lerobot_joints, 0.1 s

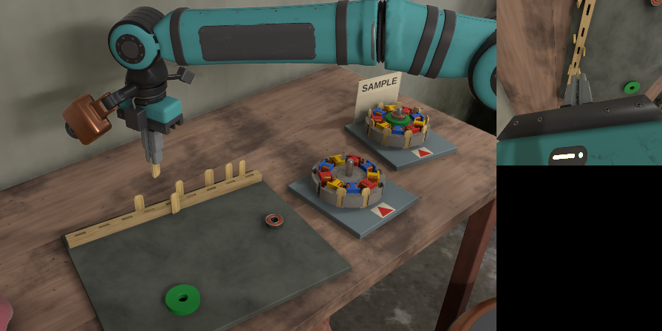R joints 29 24 72 0 83 -72, 800 -403 155, 1 0 -100, -68 73 0, 3. Camera 855 439 710, -22 -79 -57, -96 26 0
{"j1.pos": 28.7, "j2.pos": 24.4, "j3.pos": 72.2, "j4.pos": 0.3, "j5.pos": 82.8, "j6.pos": -71.6, "grip.pos": 2}

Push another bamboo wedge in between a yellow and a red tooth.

{"j1.pos": 30.8, "j2.pos": 17.6, "j3.pos": 82.2, "j4.pos": 0.3, "j5.pos": 79.9, "j6.pos": -85.3, "grip.pos": 0}
